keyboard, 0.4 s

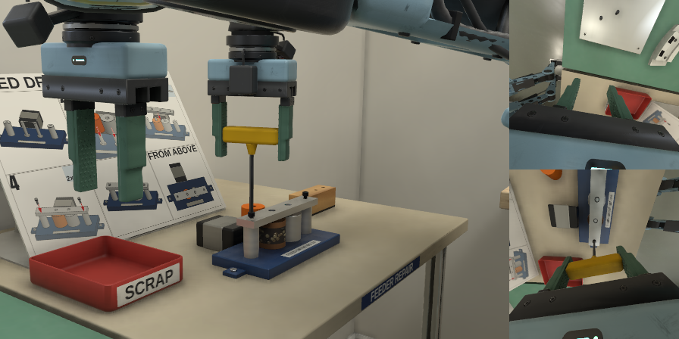R -3 121 785, 0 100 0, 94 0 -33, 79. L -131 108 508, -1 100 1, -81 -1 59, 50. Base. Camera 289, 0 19 98, 100 0 0

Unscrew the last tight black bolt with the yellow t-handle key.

R> q35 x10
